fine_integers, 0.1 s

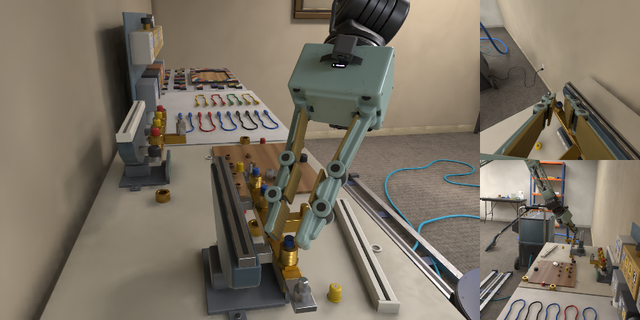R 1001 333 156, 47 57 -67, 77 -64 0, 24. Base. Camera 1117 659 379, -15 -91 -39, -99 16 1
100120,33337,15634,-23482,-10964,-10388,2391,0,0,0

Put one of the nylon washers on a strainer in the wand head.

99694,32069,18633,-23970,-10779,-10606,3295,8,-18,1
